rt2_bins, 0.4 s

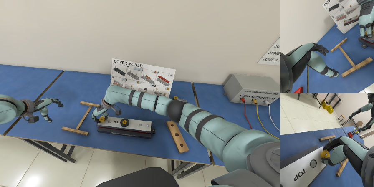R 466 82 74, 0 0 -100, 3 100 0, 22, tips 9 22 104, 21 55 105, 6 59 105. L 499 275 172, 1 -7 -100, -92 39 -4, 70, tips 13 2 104, 20 -81 105, 5 -81 106. Base. Head -16 45. Camera 98 -21 649, 64 -19 -74, -27 -96 2

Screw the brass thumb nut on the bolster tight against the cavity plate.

0 129 128 128 129 127 74 234 130 132 125 127 125 127 127 125 126 128 128 128 128 128 128 35 128 128 128 128 128 128 128 128 128 128 128 128 128 128
